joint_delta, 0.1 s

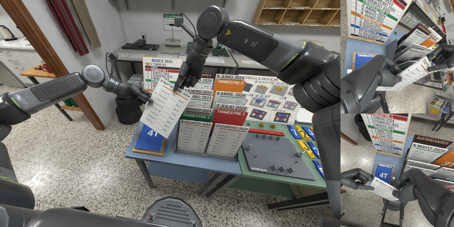R joints 106 16 -83 76 -72 88 -93, 461 44 352, -51 47 -71, 76 -15 -64, 2, tips 14 37 125, 23 54 126, 6 54 125, -10 42 56, -22 41 51. L joints 88 65 -85 104 130 -52 61, 437 146 297, -36 -89 -27, -80 14 58, 0, tips 14 -40 125, 24 -55 125, 6 -54 126, -10 -40 64, -21 -39 58. Torso joints 376. Base. Head 8 45. Camera 74 13 600, 70 10 -71, 14 -99 0

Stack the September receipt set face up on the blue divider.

R500500501498501502498503t500499500i500502500m500503500r500500501l501499501 L494508500505501502493500t502480492i498508497m499511495r500500497l501500497 B500500500
